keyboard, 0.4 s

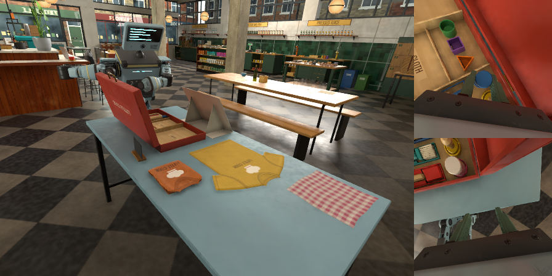R -690 447 1629, 5 100 -6, -76 0 -65, 55. L -492 500 1475, 0 82 -57, -100 0 -1, 31. Base. Camera 588, 2 41 91, 100 -4 0

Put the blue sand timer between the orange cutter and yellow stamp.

L> a1 f9 s1 x5
